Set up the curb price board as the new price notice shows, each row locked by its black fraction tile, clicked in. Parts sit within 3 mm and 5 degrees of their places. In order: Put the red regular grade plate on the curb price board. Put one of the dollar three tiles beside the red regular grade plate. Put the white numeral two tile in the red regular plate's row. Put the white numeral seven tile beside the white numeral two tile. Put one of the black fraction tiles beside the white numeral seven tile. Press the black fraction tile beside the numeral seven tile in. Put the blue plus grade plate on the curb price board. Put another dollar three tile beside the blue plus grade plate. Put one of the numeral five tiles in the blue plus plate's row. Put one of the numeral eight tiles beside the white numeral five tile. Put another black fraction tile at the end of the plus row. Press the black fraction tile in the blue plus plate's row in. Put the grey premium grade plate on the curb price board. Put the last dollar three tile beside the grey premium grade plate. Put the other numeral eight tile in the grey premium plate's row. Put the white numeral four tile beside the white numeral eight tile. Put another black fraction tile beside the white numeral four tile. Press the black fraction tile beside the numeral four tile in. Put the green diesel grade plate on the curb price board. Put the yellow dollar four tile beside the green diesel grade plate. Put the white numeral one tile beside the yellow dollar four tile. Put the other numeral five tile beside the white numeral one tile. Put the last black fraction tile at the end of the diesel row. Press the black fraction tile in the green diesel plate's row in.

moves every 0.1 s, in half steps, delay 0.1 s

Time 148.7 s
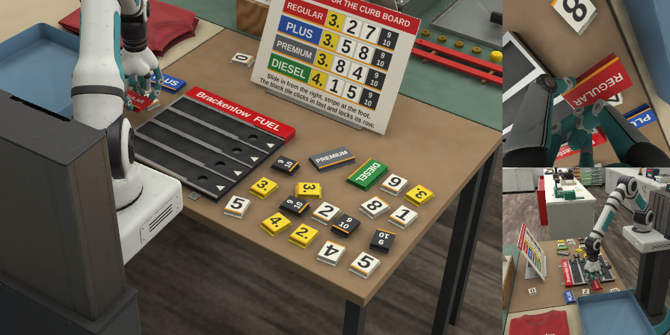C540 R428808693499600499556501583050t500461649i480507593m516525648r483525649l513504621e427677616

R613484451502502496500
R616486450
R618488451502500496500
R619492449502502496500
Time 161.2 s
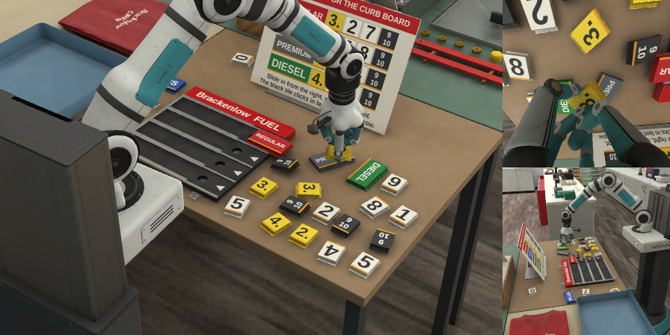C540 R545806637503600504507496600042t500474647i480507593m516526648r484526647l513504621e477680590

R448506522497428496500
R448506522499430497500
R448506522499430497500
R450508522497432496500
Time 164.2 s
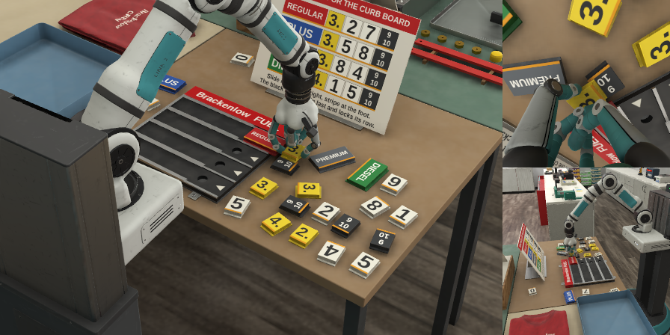C540 R519816651499600500420499559042t500474647i480507593m516526648r484526647l513504621e469680601

R458498528
R460498529
R461500527
R461500523506500497500
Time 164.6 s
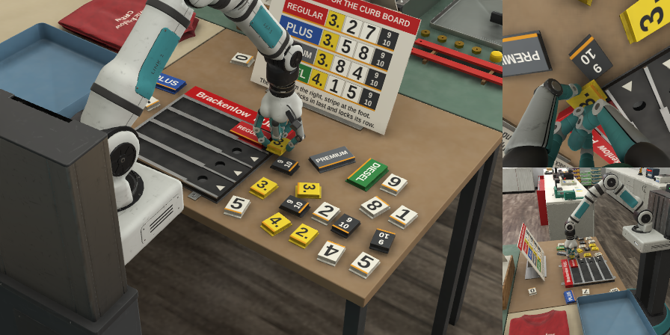C540 R510816658499600500420499559042t500474647i480507593m516526648r484526647l513504621e465680604

R464500517513500493500
R469500511t500502500m499494499r501494499
R478500509t500503499m499491497r502490498
R480502512496500503500t500506499m498487496r503487497
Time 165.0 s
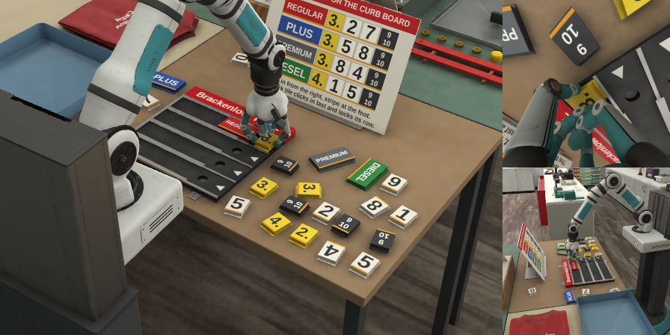C540 R504817661503600506419499559043t500471648i480507593m516525648r483525648l513504621e461678604

R479502514492500507500t500511496m497485494r503485496
R478504516492500507500t500518494m496485495r505485495
R481504515t500524489m496486495r506486494
R486504511499500502500
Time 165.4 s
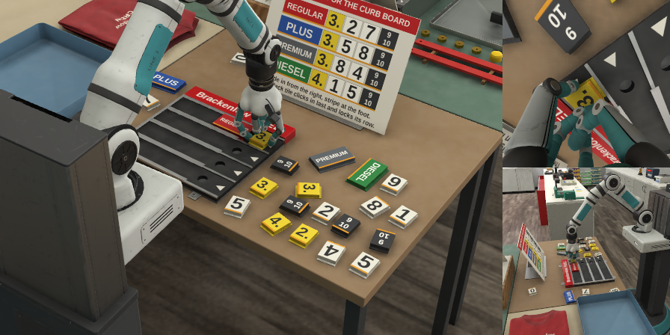C540 R499817665499600501420499559040t500468650i480507593m516521647r484521647l513504621e460680607

R490504506499500502500
hold
hold
R499502497
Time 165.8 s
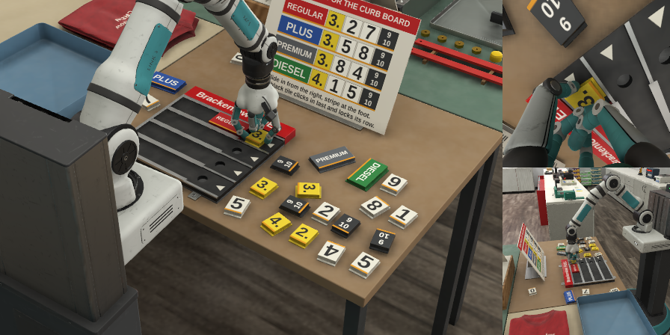C540 R498817666499600500420499560040t500469649i480507593m517521647r484521648l513504621e460680608

hold
Rt500491499m503504500r497504500
Rt500482499m505507500r495507500
Rt500485498m506508500r494508500
Rt500482497
Rt500480497m500500501r500500501
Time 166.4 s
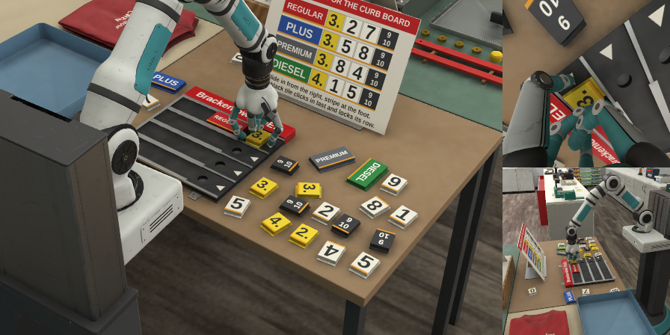C540 R498818666499600500420499559062t500452647i480507593m522528647r480528647l513504621e460680608

Rt500482499m497496500r503497501
Rt500494501m495493500r505493501
Rt500502503m496495500r505492501
Rt500505502m499499500r505491500
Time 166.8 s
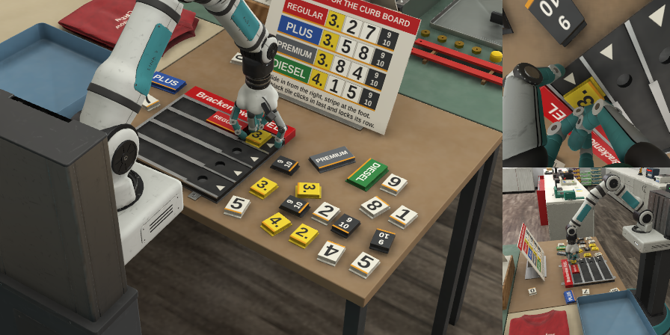C540 R498817666499600500420499559063t500439647i480507593m518523648r483523648l513504621e460680608

Rm501501500r503495499
Rt500502500r500499498
Rm501501500r495507499
Rr496507499
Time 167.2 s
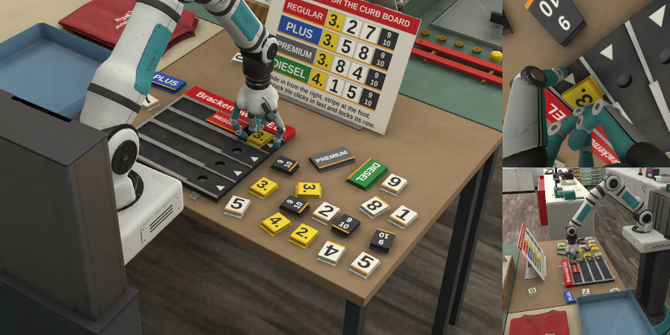C540 R498818666499600500420499559060t500442648i480507593m518524648r485520647l513504621e460680608

R499496497m501501500r496507500
R499486497m502502500r499502500
R502474496t500501500
R507464490500506500500t500503499m500501499
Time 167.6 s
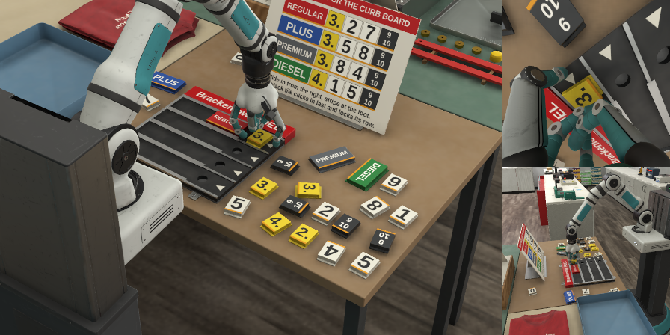C540 R498815666499600500420499559065t500442648i480507593m520525648r482526647l513504621e459679607

R514460478500516500500t500503499r499500500
R531466449500536500500t500503500r499501500
R551476418498556499500t500502500m500501500
R565482401498568499500
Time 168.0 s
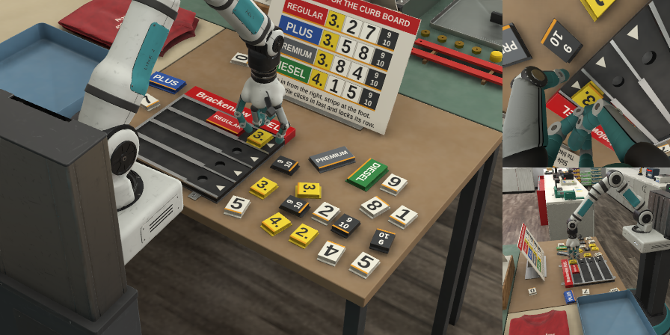C540 R505808655499600500438499578063t500446647i480507593m519526647r481526647l513504621e460674599

R570486392497574501500
R571490388497578501500
R571496388498580499500
R571502388496578498500
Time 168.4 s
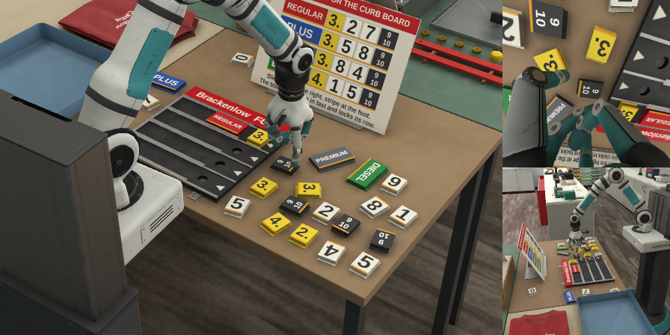C540 R520806632499600500491500600063t500447647i480507593m519526647r481526647l513504621e465670588

R569508389496578498500
R566516395496574498500
R560522402498568499500
R545526426498552499500
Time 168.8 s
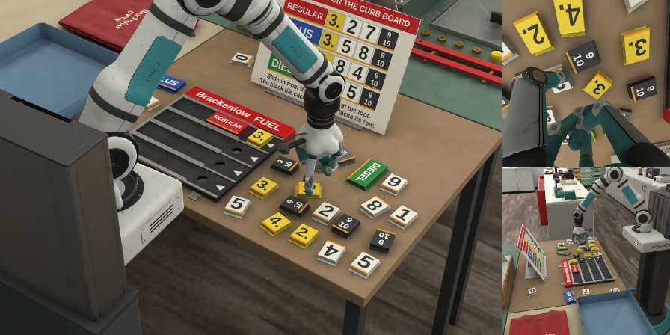C540 R533809611499600499540501592063t500447647i480507593m519526647r481526647l513504621e471671581

R529524452498534499500
R515518476499516497500
R505512491499506497500
hold
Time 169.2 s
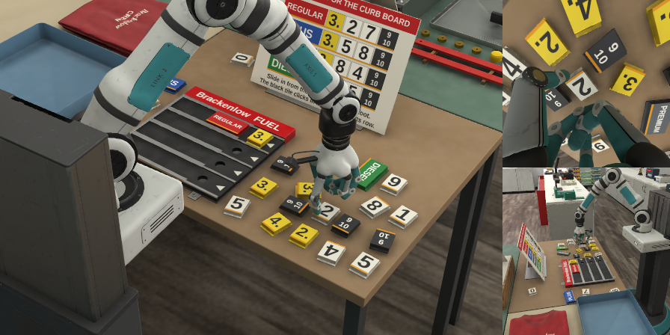C540 R539814602499600499560501580063t500447647i480507593m519526647r481526647l513504621e477675577

hold
hold
hold
R498510499
R498522499
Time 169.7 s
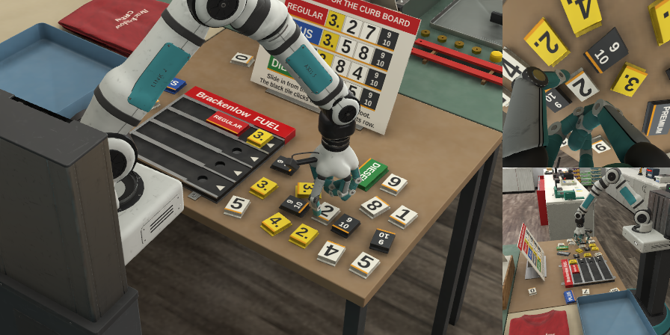C540 R539815602499600499560501580063t500447647i480507593m519526647r481526647l513504621e478675578

R500526500
R500524500
R498518499
R496510498
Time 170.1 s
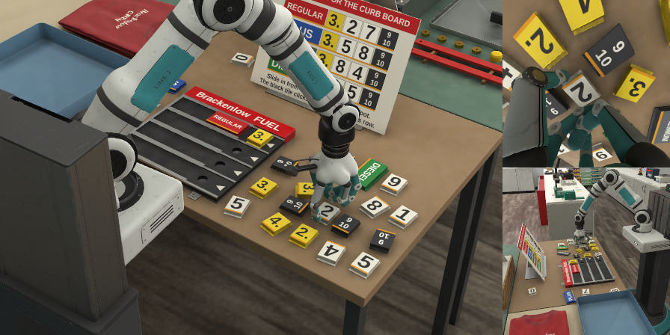C540 R539820602499600499560502580063t500447647i480507593m519526647r481526647l513504621e480678579

hold
hold
R501498498
hold
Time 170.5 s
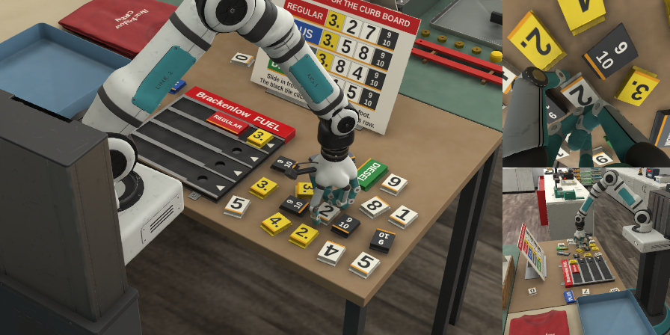C540 R539821602499600499560501580063t500447647i480507593m519526647r481526647l513504621e481678579

Rt500511500m497496500r503496500
R498498499t500508501
Rt500508501m497496500r503496500
Rt500508501
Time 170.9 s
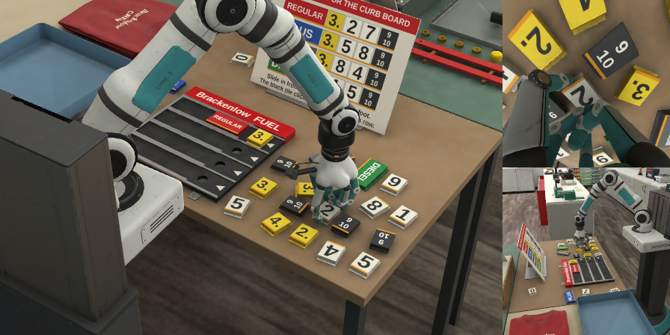C540 R539821602499600499560501580053t500455647i480507593m517523647r483523647l513504621e481679579

Rt500509500
Rt500510499m499498499
Rt500512498m498496499r501498499
Rm497493498r502495498
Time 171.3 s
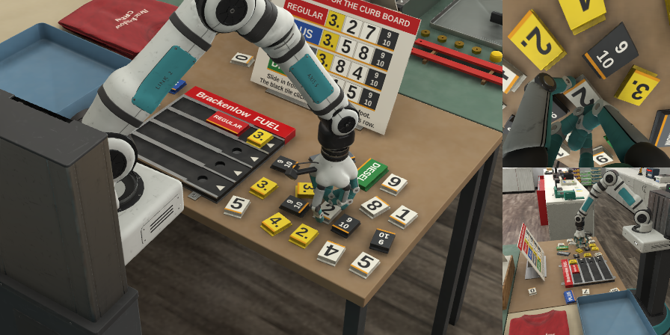C540 R539821602499600499560501580050t500460649i480507593m517524648r484524648l513504621e481678579

R498500499m497491496r503493497
Rm498491497r503491497
Rt500510497m499490496r502491496
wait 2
R498480499
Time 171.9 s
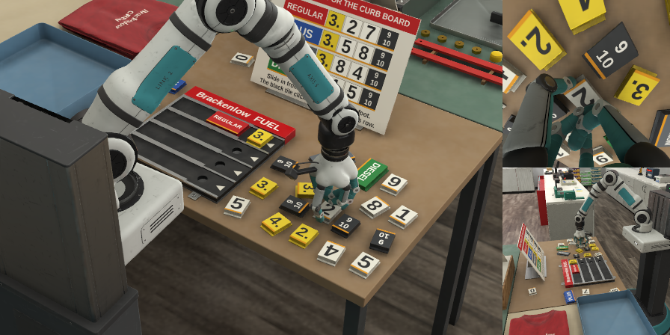C540 R539821602499600499560501580050t500461649i480507593m518524647r484524647l513504621e481678579

R497460501
R494446508
R487444520
R472456553
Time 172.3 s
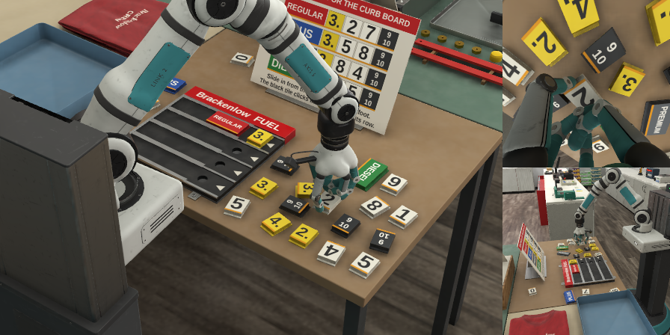C540 R538811605499600499560501580050t500460649i480507593m518523647r483524647l513504621e475673578

R459472584503500499500
R447484606504500497500
R441488614504500497500
R439494617505500498500
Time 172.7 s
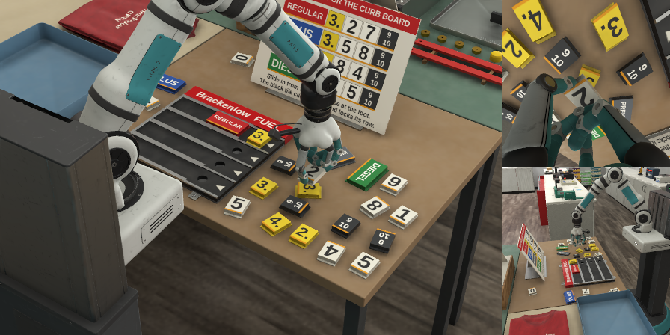C540 R529807623501600500560500580050t500460649i480507593m518523647r483524647l513504621e470671583

R440502615505500498500
R443512610505500498500
R448518599505500498500
R461518575
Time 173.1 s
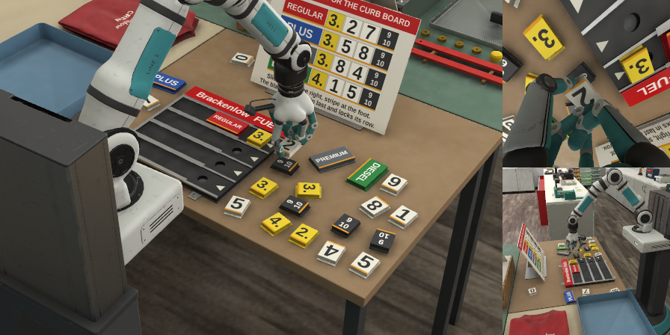C540 R517809648503600503560496580050t500460649i480507593m518523647r483524647l513504621e464673594

R474516550503500499500
R487512525
R496508507503500499500
hold
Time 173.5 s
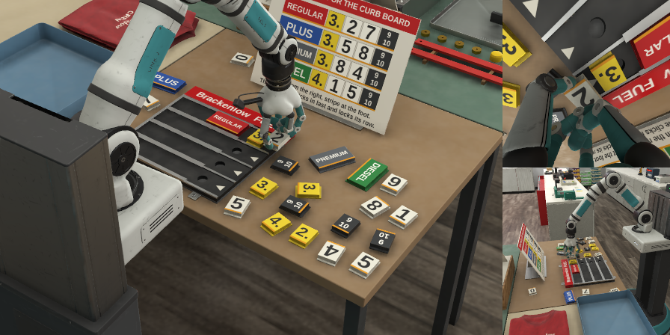C540 R512812658504600504560495580050t500460649i480507593m518523647r483524647l513504621e463677601

hold
hold
R501506498501500503500
R503512499
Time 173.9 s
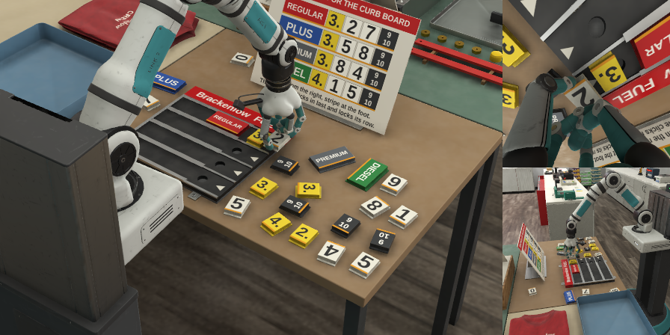C540 R512813658503600504560495580050t500460649i480507593m518523647r483523647l513504621e464677601

R500510500
R496506500
R488502505
R483502511
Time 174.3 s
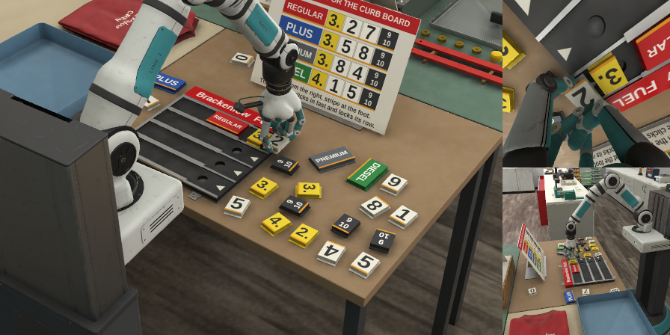C540 R511815659502600504560495580050t500460649i480507593m518523647r483523647l513504621e464678602

R477502515
R475504514
R478502511
R480500508
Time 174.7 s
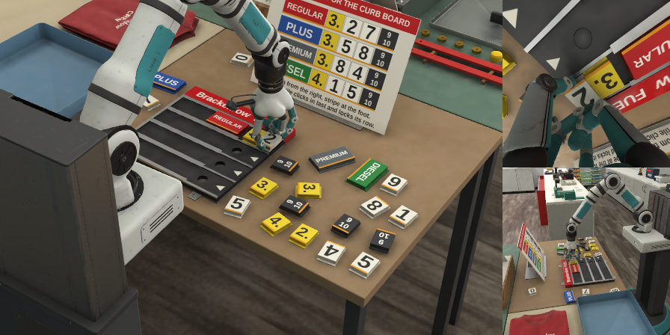C540 R507816662503600504560495580050t500460649i480507593m518523647r483524647l513504621e462678604

R479500510m495496498r502496499
R478500511m494495498r502495499
R477500513m493495498
R478500516r503493498
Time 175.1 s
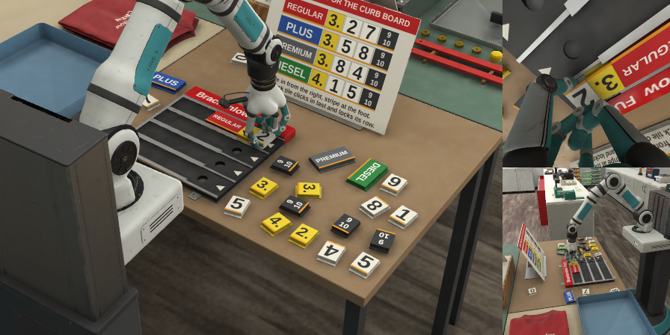C540 R501816665503600504560495580050t500462648i480507593m516526648r482525648l513504621e460678606

R483500511m496492497r503492497
R487500507m499490497r504492497
hold
hold
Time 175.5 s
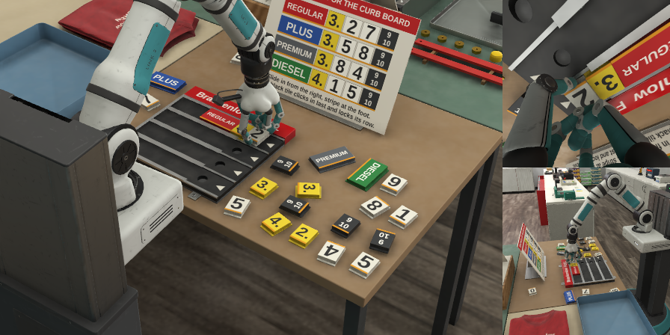C540 R499816667503600504560495580050t500462648i480507593m517525648r483525648l513504621e459678607

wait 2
Rt500491499m502503500r498503500
Rt500492499m503504500r497504500
Rt500492499
Rt500493500m502504500
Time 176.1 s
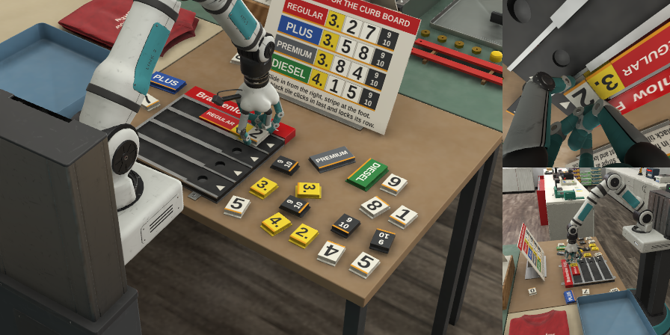C540 R499816667502600504560495580056t500455648i480507593m518526648r482526648l513504621e459678607

Rt500498501m502504501r498502501
Rt500501501m501503502
Rm499500501r500500501
Rm497499501r501499501
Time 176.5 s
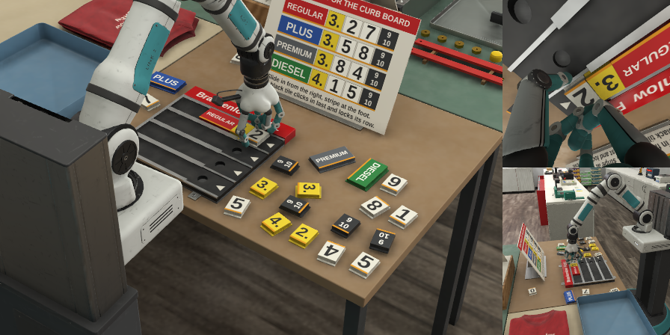C540 R499816667503600504560495580060t500453648i480507593m519527648r481527648l513504621e459678607

Rm497499501r503498501
Rr503498500
hold
hold
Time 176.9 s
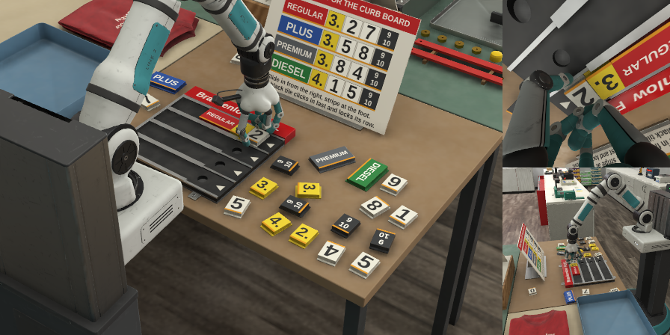C540 R499816667503600505560495580055t500453648i480507593m516525649r483525649l513504621e459678607

R499488497m503503499r498503499
R498478499m503502499r497503499
R492470503m503502499
R481468510499502502500t500501499m502501499
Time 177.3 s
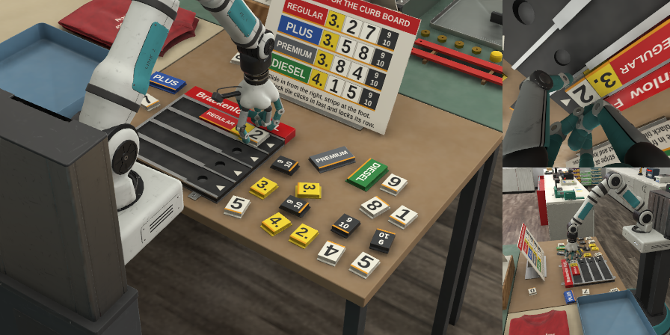C540 R498812668503600505560495580059t500453648i480507593m519527648r481527648l513504621e457677605

R454470528499504502500r499500499
R425478545499504502500t500501499
R406482555497506501500
R399484560497506501500r500501500
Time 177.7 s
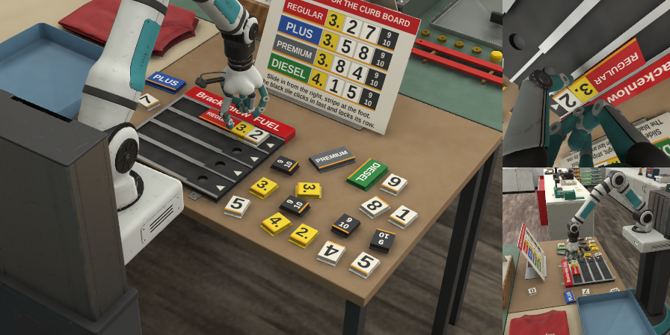C540 R484807677502600503563496578059t500455647i480507593m520527647r480527647l513504621e450675607

R396488561499506502500
R396492561498506504500
R395496558498506504500
R396500561499506502500
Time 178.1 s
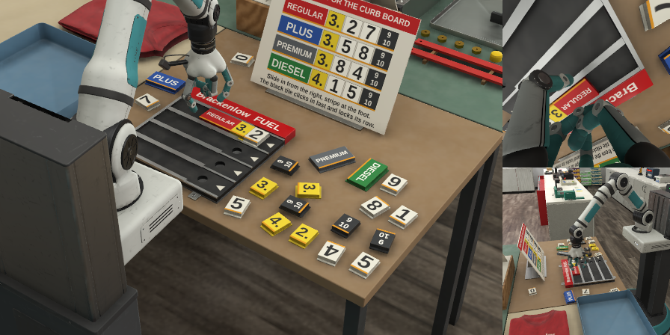C540 R460806690501600501566499575060t500455647i480507593m520527647r480528647l513504621e440677614

R396506561499506502500
R397510559498506504500
R403516558498506504500
R412522553
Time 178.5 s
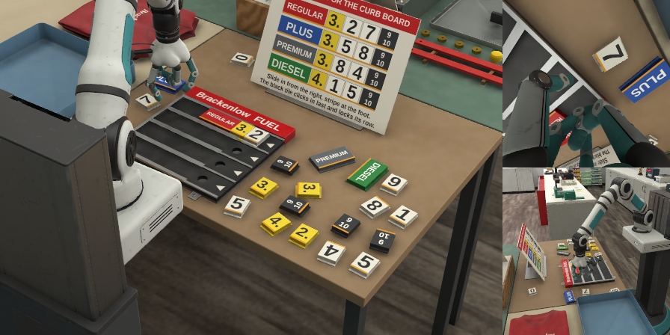C540 R441808703500600499569501572060t500455647i480507593m520527647r480528647l513504621e433682621

R432526539501504503500
R456524524
R478518511
R492510503
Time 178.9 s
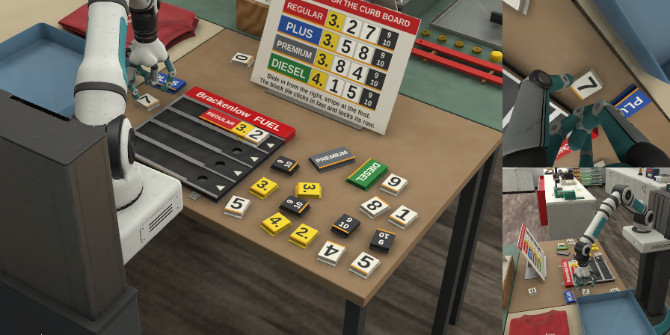C540 R427814711499600499571502570060t500455647i480507593m520527647r480528647l513504621e426692628

hold
R502500496
R502498496500500500500
hold
